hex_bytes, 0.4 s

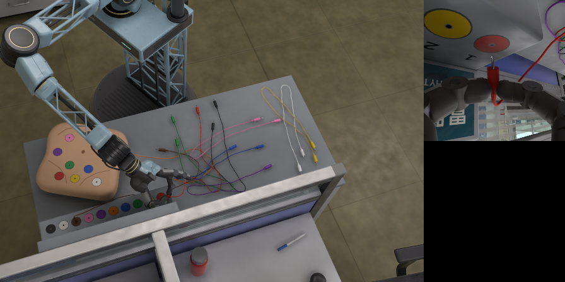R -53 1674 674, 65 70 -30, 49 -8 87, 4, tips 0 -16 157, 30 94 176, 0 12 159, -30 95 176. Base. Camera 1811, 5 88 48, 100 -6 0

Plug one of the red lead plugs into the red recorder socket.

8957EB82E800800800FFF800800800800800800800800800800800800800800800
